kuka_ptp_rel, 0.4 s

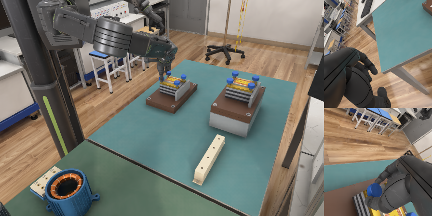R joints 90 52 -115 108 114 -38 -53, 435 -133 109, -1 0 -100, 1 100 0, 15, tips 14 21 104, 13 60 105, 5 38 59, -8 34 53, -17 33 48. L joints 102 82 -115 125 65 -44 30, 453 289 182, 0 0 -100, -93 38 0, 16, tips 14 -20 90, 14 -59 92, 5 -36 62, -8 -34 55, -18 -33 50. Torso joints 740. Base. Camera 354 -1074 617, 7 81 -58, 99 -11 -3

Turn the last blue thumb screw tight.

R: GRIP(4.9)
R: SET_thumb({thumb_x -15.6, thumb_y 8.6, thumb_z -0.3})
R: SET_index({index_x 14.4, index_y -9.3, index_z 0.2})
L: GRIP(15.4)
